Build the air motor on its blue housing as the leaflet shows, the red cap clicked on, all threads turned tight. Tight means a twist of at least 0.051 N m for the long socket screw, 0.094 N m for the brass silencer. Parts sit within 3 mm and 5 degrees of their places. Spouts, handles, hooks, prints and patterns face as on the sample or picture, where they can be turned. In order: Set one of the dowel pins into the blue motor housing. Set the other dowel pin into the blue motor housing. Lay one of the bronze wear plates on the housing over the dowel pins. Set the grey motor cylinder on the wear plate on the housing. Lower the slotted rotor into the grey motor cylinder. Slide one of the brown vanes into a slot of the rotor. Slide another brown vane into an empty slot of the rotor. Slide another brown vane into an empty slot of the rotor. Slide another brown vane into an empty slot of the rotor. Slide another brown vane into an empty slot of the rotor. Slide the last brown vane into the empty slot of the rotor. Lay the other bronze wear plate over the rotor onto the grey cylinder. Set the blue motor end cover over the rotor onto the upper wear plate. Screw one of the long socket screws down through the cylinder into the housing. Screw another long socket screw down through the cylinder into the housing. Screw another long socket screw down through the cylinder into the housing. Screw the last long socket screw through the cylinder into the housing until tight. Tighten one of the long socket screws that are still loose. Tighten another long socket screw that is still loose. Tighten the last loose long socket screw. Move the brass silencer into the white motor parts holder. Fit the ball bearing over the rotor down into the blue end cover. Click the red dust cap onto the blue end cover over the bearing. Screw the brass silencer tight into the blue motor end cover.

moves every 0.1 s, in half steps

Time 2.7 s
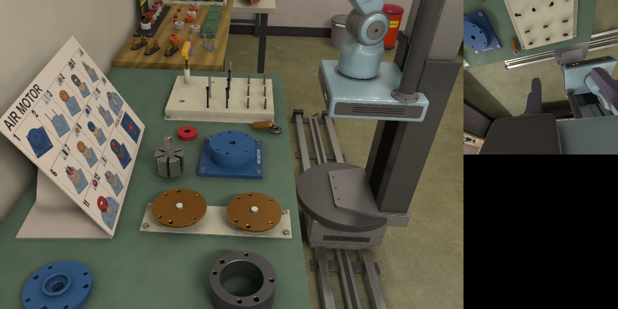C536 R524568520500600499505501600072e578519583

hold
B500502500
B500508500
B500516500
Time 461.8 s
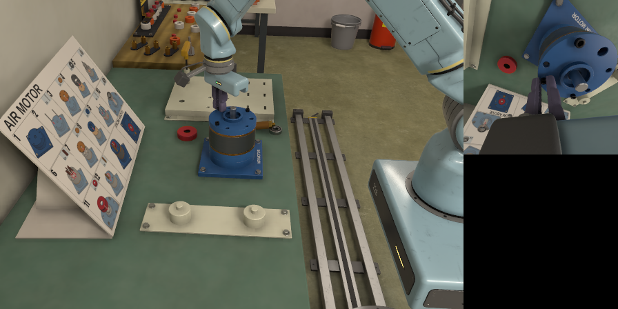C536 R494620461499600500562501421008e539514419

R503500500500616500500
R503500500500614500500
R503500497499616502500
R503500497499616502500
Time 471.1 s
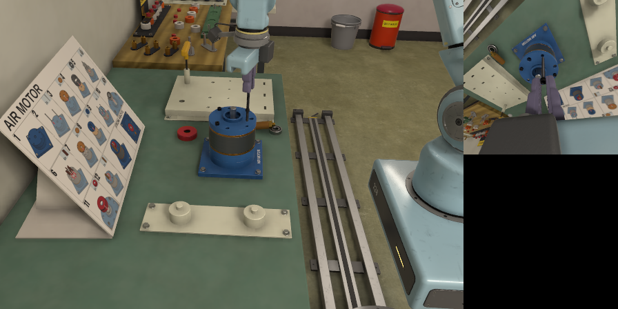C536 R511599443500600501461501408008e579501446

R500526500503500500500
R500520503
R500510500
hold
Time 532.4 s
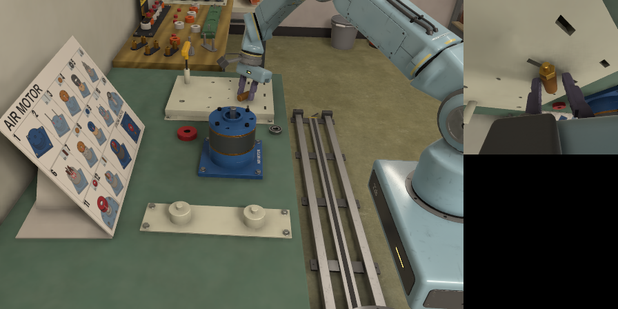C536 R509643522480596482570502429031e554546475

hold
hold
R497490503
R495476506
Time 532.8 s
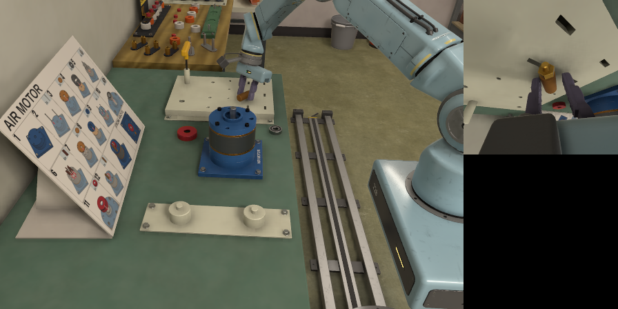C536 R509642523480596482570502429031e554546474

R497454503
R502444494503492500516
R516464463507468498500
R529496433511446496500e517444475
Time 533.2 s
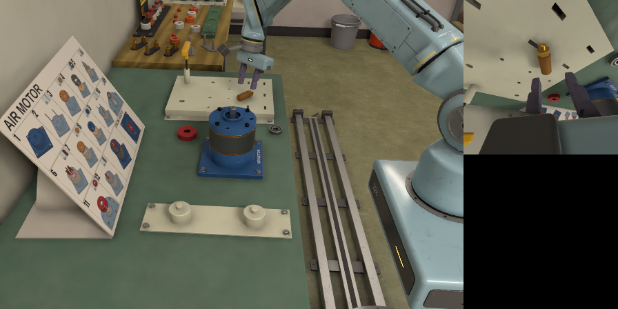C536 R510633520482597483578503437041e555538471

R535512419514434496500e516444472
R539516418515428497500
R536518415517428496500
R538518416517428496500
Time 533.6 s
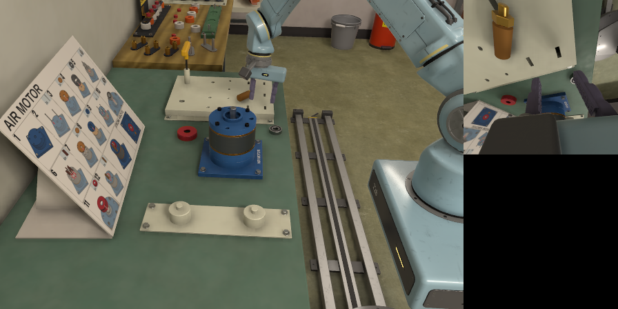C536 R518636502492599488599506486047e558527464

R535518419514430496500
R534518424514436496500
R525512440513450498500
R518508458507464498500
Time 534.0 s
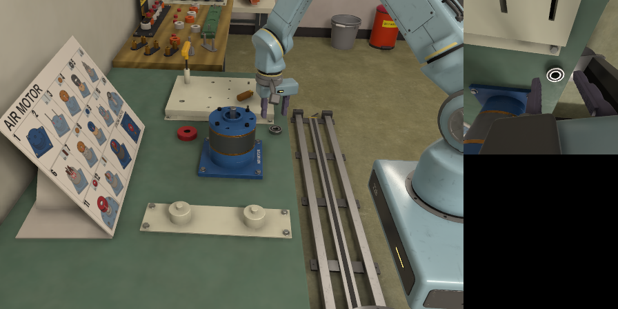C536 R525640486498600498594503533047e558520457

R512506474504476498500
R509504484504486498500
hold
hold
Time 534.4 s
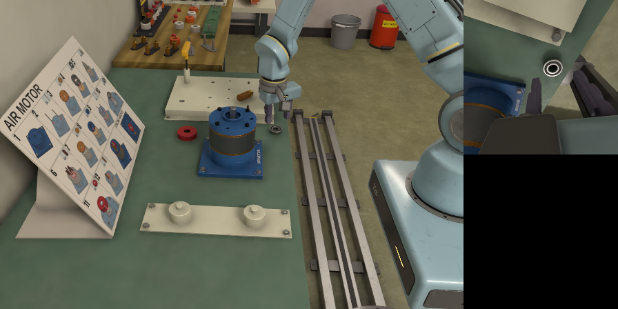C536 R527641481499600500589501545047e557518455

R499500502
hold
R500500500
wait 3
R500512500
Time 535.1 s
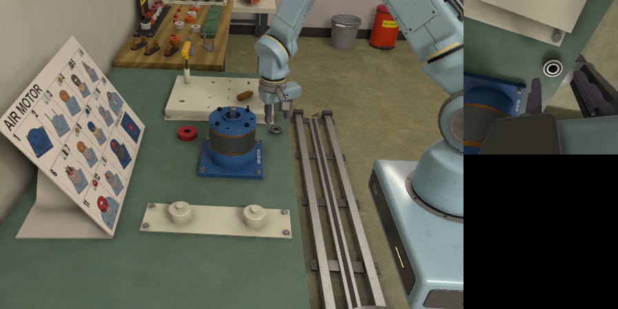C536 R527641482499600500589501545047e557518455

R502526501
R502530501
R503528500
R504520501
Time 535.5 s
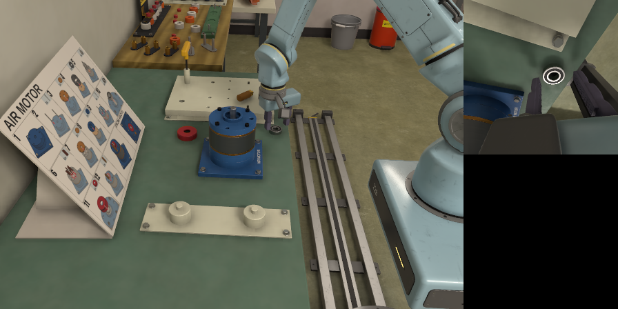C536 R527647482499600500589501545047e555522457

R504514501
R503506503
hold
R500500500500500500460
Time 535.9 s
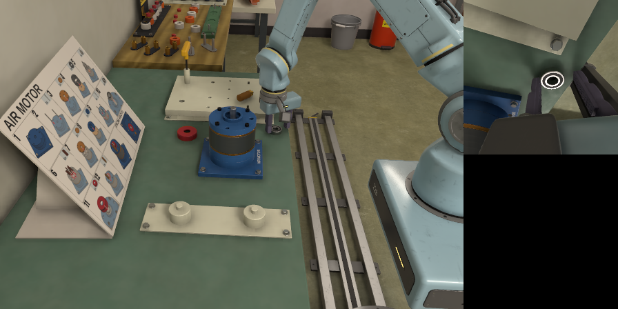C536 R528649482499600500589501545047e554524458

R500500500500500500460
R500500500500500500460
R500500500500500500460
hold
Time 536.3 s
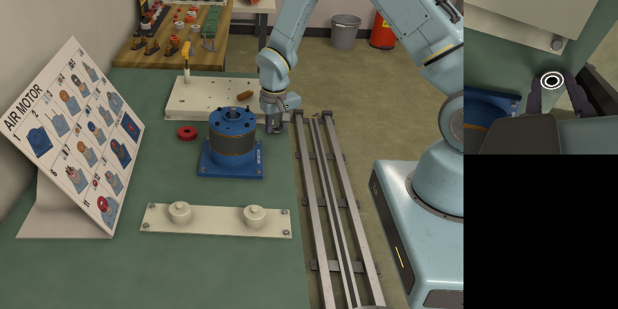C536 R528649482499600500589501545033e554524458

hold
hold
hold
R500480500
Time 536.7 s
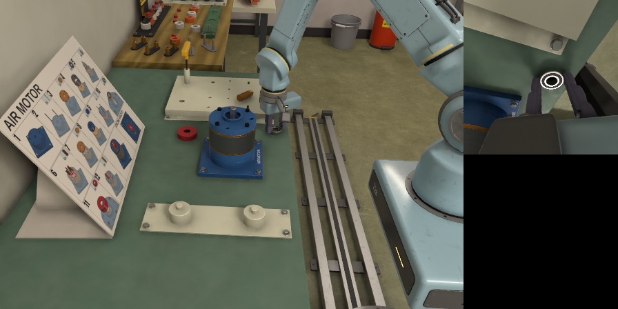C536 R528648482499600500589501545033e554524458

R500456500
R500432500
R497418497
R491414489
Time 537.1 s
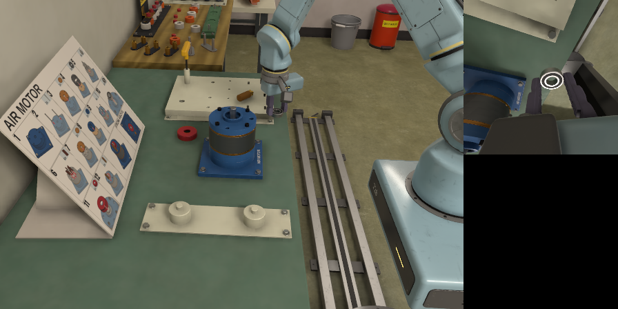C536 R528632482499600500590501545033e560514452

R481418479500502500500
R466432466498506499500
R452446451498508499500
R443458440500508500500
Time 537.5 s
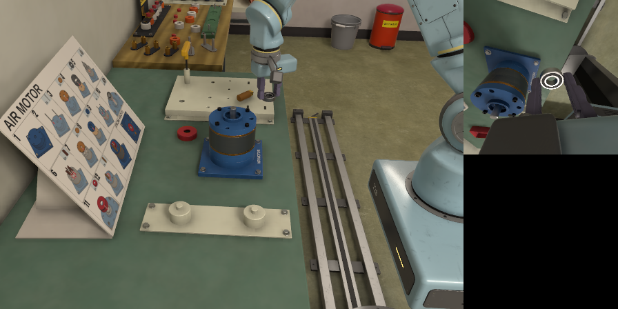C536 R519618473499600500591500541033e562506441

R440462435500508500500e487484454
R437462432500510500500e487488454
R438464434500510500500
R440466435500510500500
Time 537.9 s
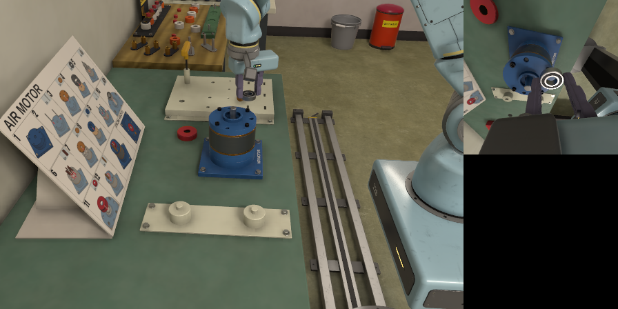C536 R506610458500600500594500534033e559503430

R445470442499508502500
R462490459499506502500
R480510477
R491518492
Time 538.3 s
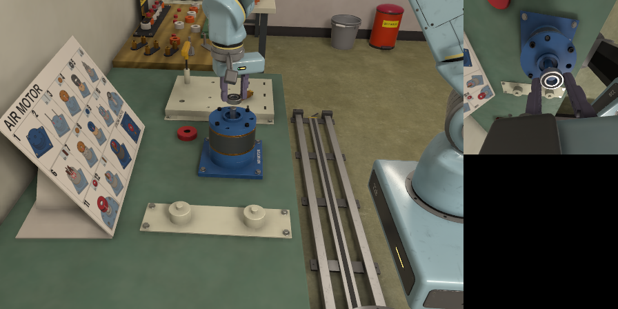C536 R499609450499600500595501530033e555503425

R497516497
hold
hold
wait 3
R500508500
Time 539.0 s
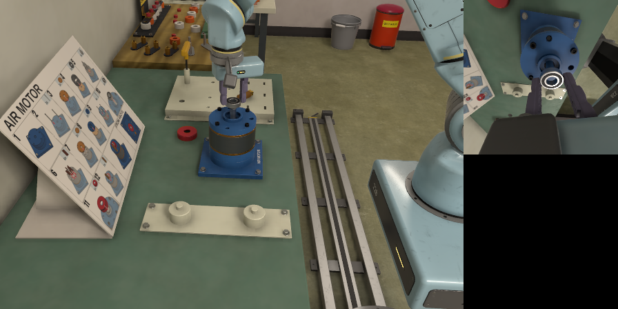C536 R498610450499600500595501530033e554504425

R502514501501500498500
R502516501
R500510500
R500506500
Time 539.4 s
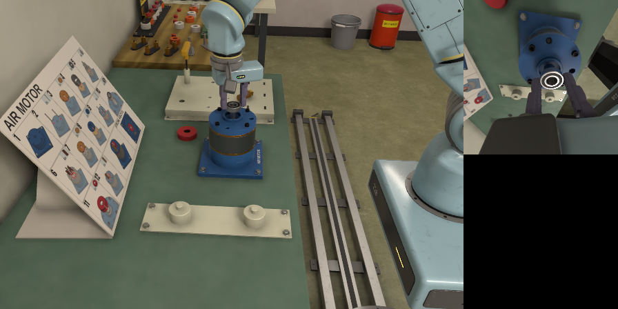C536 R499613450500600500595500530033e552506425

hold
hold
hold
R500510500
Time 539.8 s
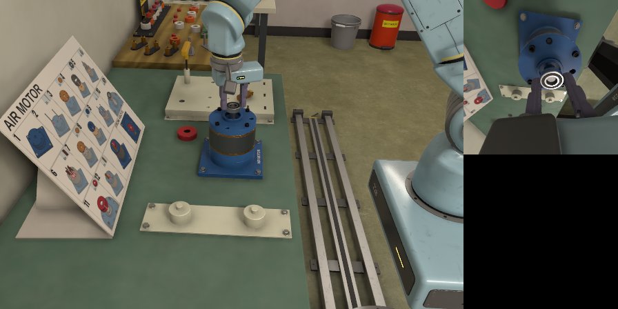C536 R499614450500600500595500530033e552506425

R500518500
R500514500
hold
R500504500
hold
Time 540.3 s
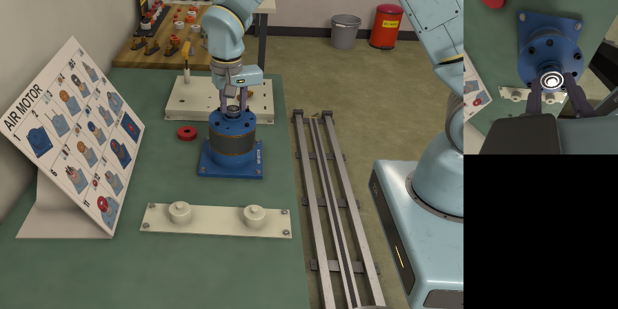C536 R498616450500600500595500530033e551507426

R500504500500500500510
R500502500500500500507
R500500500
hold
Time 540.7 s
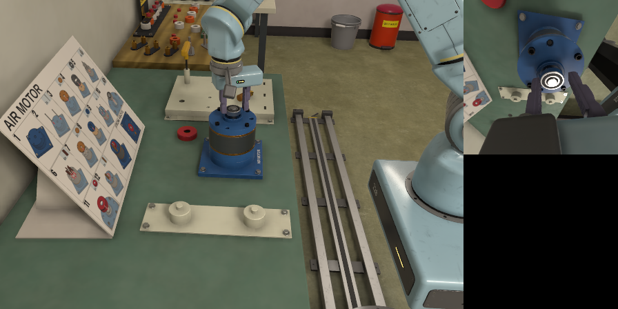C536 R498616450500600500595500530040e551507426

hold
hold
hold
hold
R500490500
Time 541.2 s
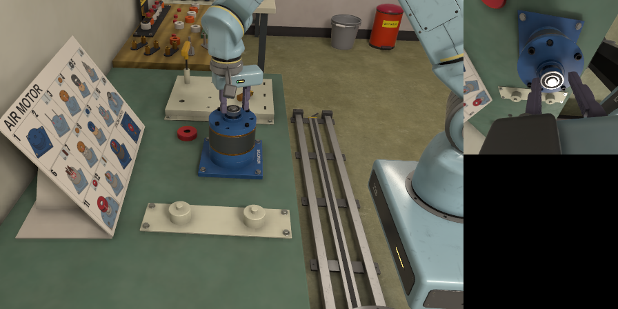C536 R498615450500600500595500530040e551507426

R498482499500500500479
R504486501
R510496504
R510500504
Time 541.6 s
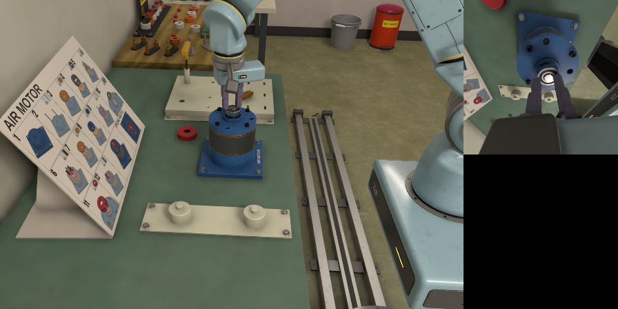C536 R500613450500600500595500530019e553505425

hold
R500508500
R500516500
R500522500
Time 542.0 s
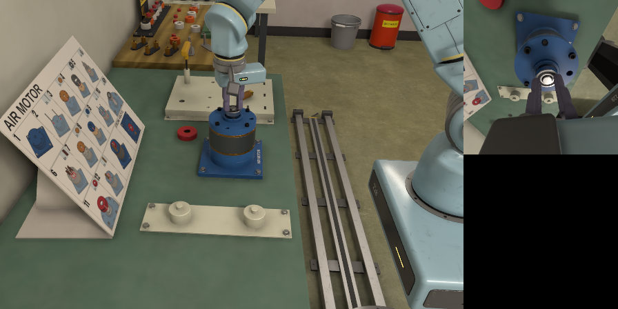C536 R500615450500600500595500530019e552505426

R500526500
R500530500
R500530500
R500530500
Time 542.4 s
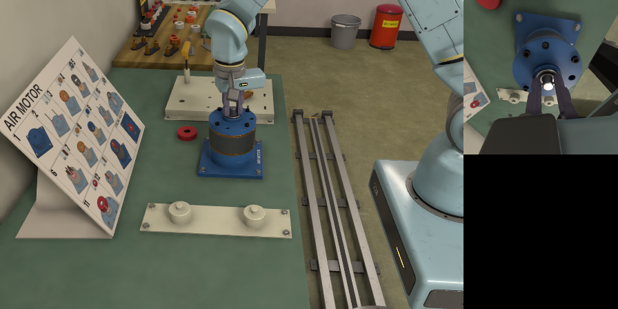C536 R500618450499600501595501530019e551507426

R500536500
R500538500
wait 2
R500520500
R499502502
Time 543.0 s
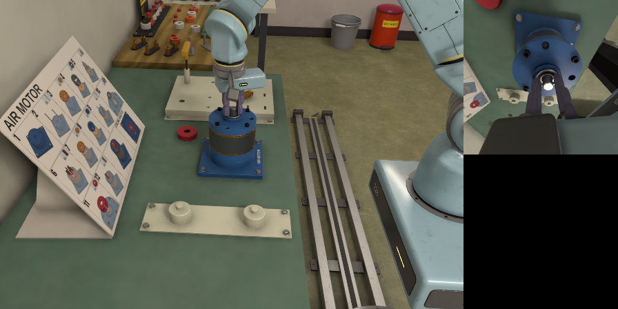C536 R500618450500600500595500530019e551507426

R492484506
R481472513499498502540
R457484529499494502540
R431506546500490500540
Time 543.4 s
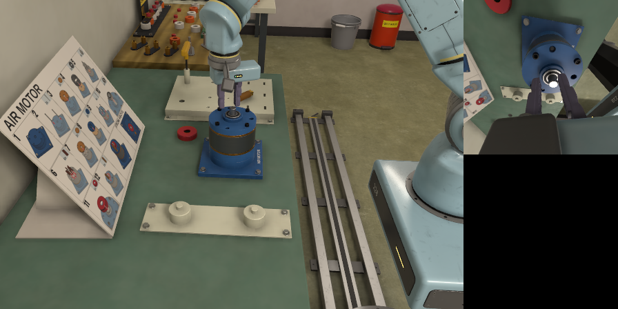C536 R495614453499600499595501532030e550508428

R420518553500488500535
R421518551502488501500
R426522549502490501500
R430530548500492500500
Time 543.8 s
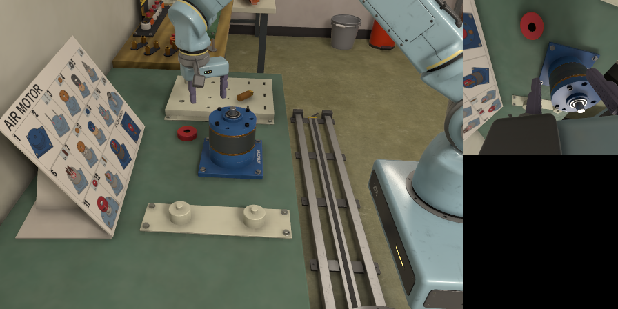C536 R478618465500600500592500540065e539521435

R443540538500492500500
R454550532500494503500e467566532
R466560521500496503500e472560529
R478566516
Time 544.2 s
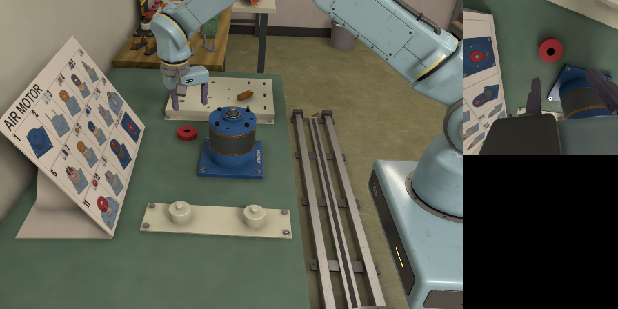C536 R468629472499600499590501544065e531536442

R488560508500498500500
R495546503
R499530502
R500518500
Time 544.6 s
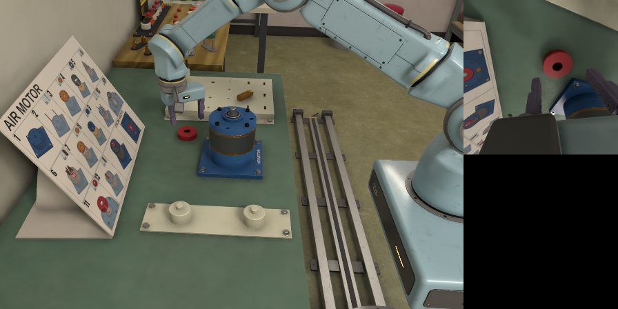C536 R466639473499600499589501545065e528544444

hold
R500504500
hold
R500500500
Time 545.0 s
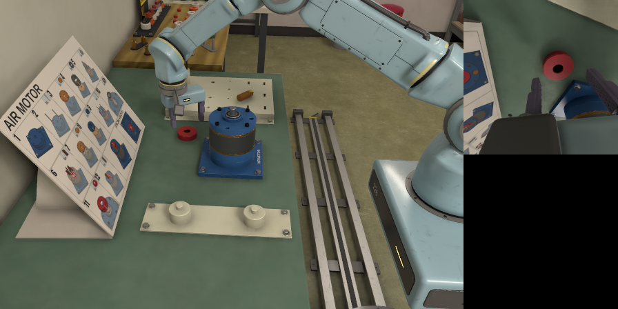C536 R466641473499600499589501545065e528544444

hold
hold
hold
R500514500
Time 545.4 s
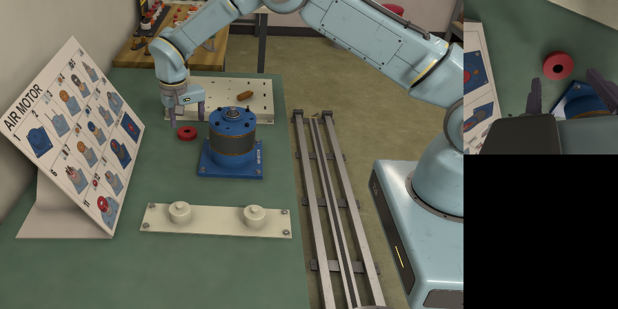C536 R466641473499600499589501545065e528544444

R500526500
R502530501
R502526501
R503520503
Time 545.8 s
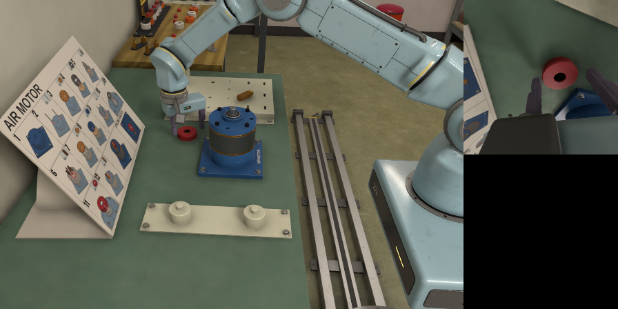C536 R466647473499600499589501545065e526548445

R503512503
R503506503
hold
hold
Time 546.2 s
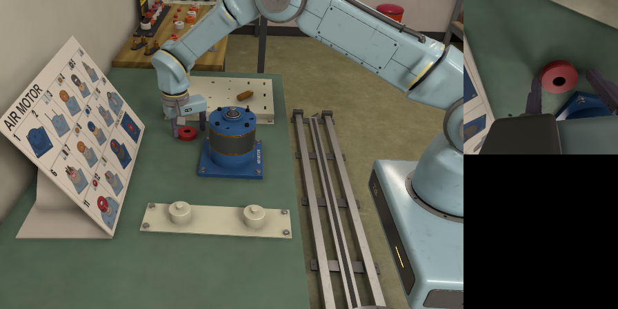C536 R467648474499600499589501545065e526549445

R500500500500500500460
R500500500500500500460
R500500500500500500460
R501500498500500500460
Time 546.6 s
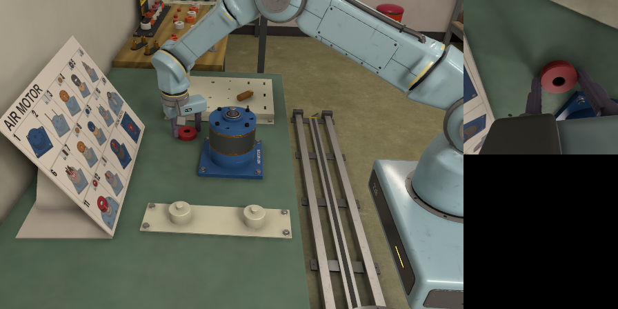C536 R467648474499600499589501545052e526549445

R500500500500500500490
R498500499500500500490
R500500500500500500490
hold
hold
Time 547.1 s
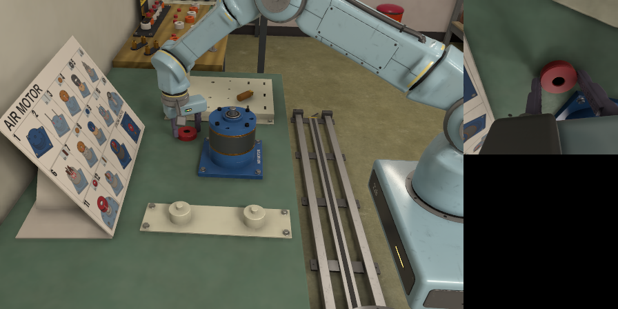C536 R467648474499600499589501545051e526549445

hold
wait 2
R500480500
R500456500
R500432500
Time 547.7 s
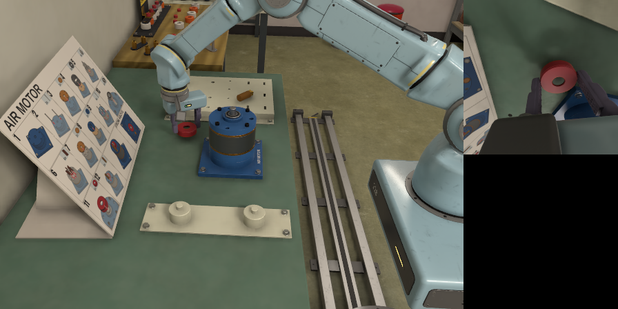C536 R467643474499600499589501545051e527545444

R501418498
R504408495
R509410492
R520422483500504500500
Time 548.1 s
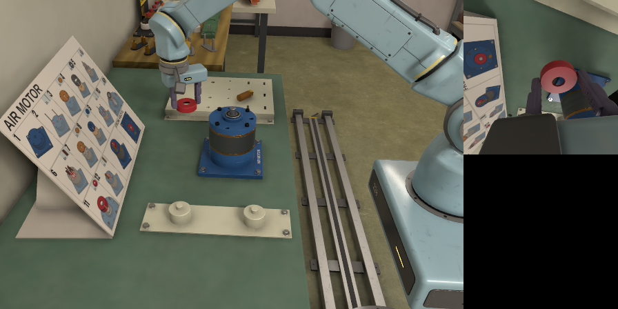C536 R468624473499600499589501545051e532534441

R534434473500506500500
R548448460500508500500
R559460450500508500500
R568468443500510497500
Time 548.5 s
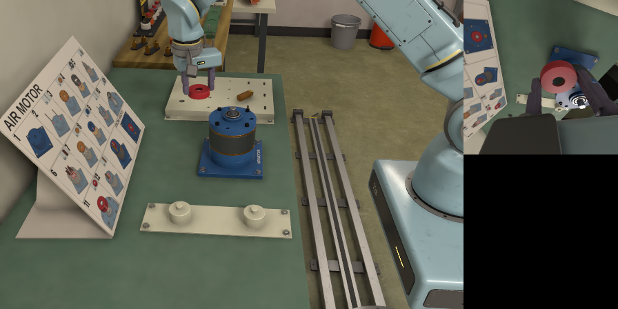C536 R478612464498600500592502540051e541518434

R571472440500512497500
R569476441498512499500e554442465
R566482446500510500500e549450471
R546498463500506500500e531470479
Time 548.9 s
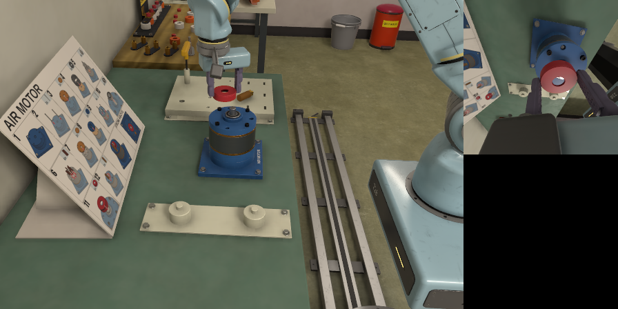C536 R493607452499600500595501531051e553505426

R523514480498504499500
R508520494
R503514497
R501508498
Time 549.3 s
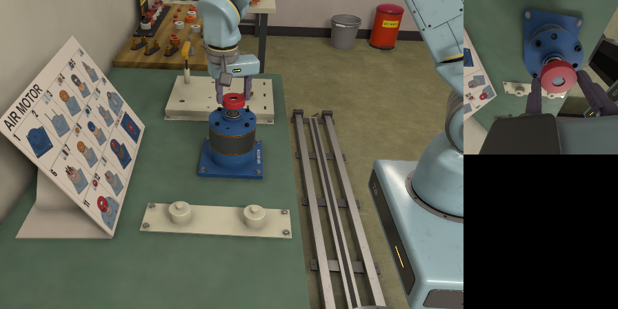C536 R496610449500600499596501530051e553505425

hold
hold
hold
hold
R497512500
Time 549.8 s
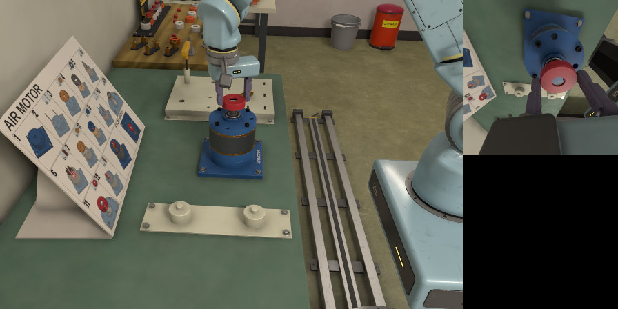C536 R496610449500600499595501530051e553505425

R496522502502500501500
R499524502
R500522500
R500520500
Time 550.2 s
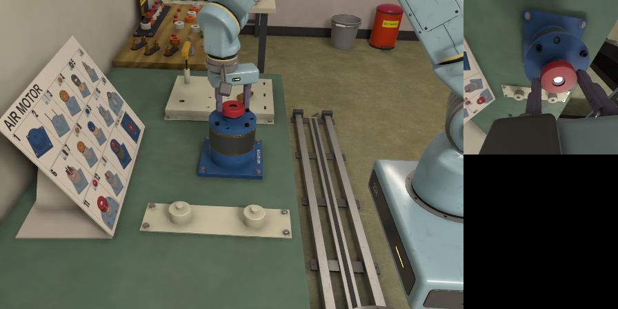C536 R496615449499600500595501530051e550507426

R499516502
hold
R500502500
hold
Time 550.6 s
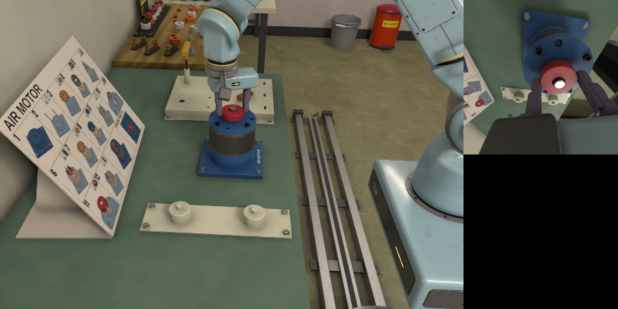C536 R496617449499600500595501530051e549508426

hold
R500510500
R500518500500500503500
R497522500499500504500
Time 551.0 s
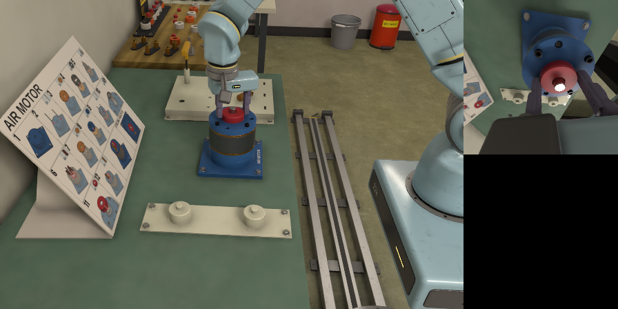C536 R496618449498600500596501530051e549509427

R497524500498498506500
R496526499
hold
hold
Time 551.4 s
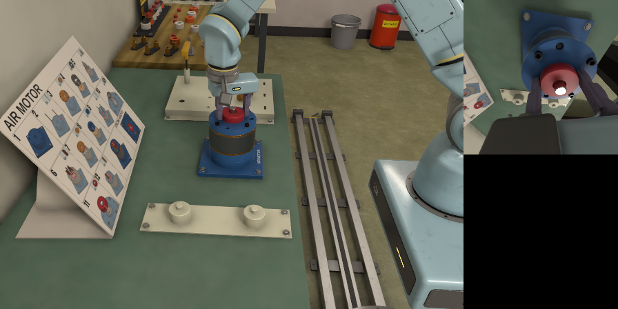C536 R496620449498600500595502530051e548509427

hold
hold
R498506499499500502500
R500498500500500497500
R500496500
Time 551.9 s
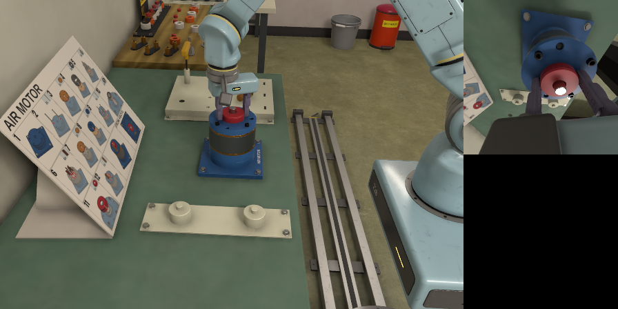C536 R496620449498600500595502530051e548509427

hold
R500496500501500498500
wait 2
R500498500500500500510
R500500500500500500509
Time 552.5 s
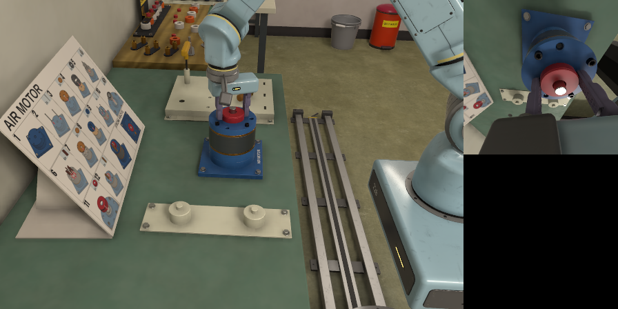C536 R496620449498600500595502530054e548509427

hold
hold
hold
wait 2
R498488499
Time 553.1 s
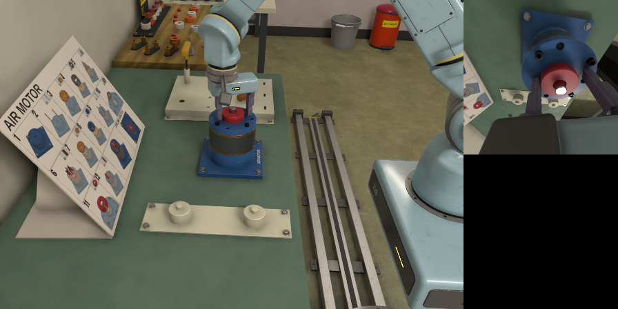C536 R496620449498600500595502530060e548509427

R496472502
R498458511503504500500
R502460525506512500473
R508488555511524496500
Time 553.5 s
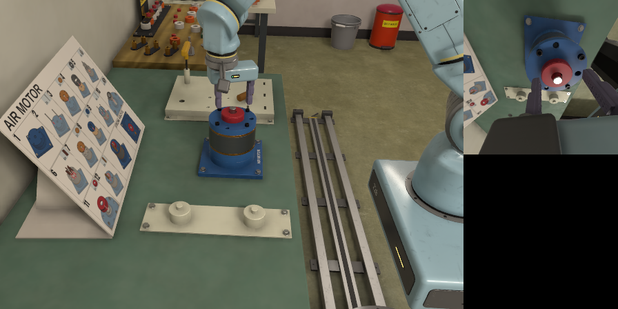C536 R496612452499600502597501526060e551506425

R512518584518534494500
R513534598521540494500
R515532595520540496500
R517532597520540496500
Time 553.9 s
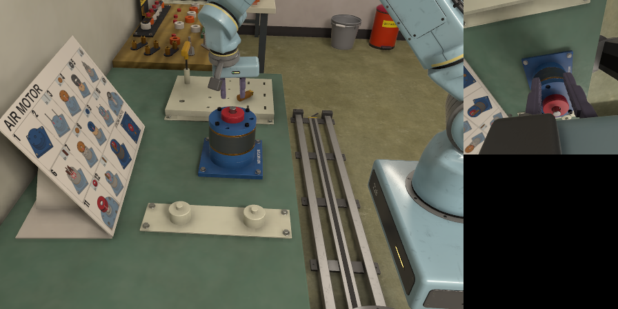C536 R499617472505599515600495498033e544512427

R514534600521542494500
R516534598521542494500
R515532595521540494500
R517532597521540494500e463562531
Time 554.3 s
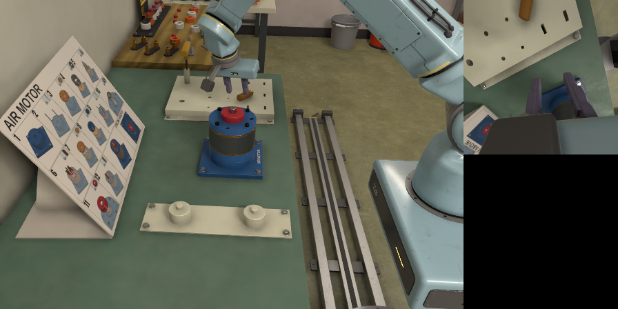C536 R502625493516595527594494466033e534525431

R515532595521540494500
R517530594520540496500
R515528584520536496500
R512524569517528496500
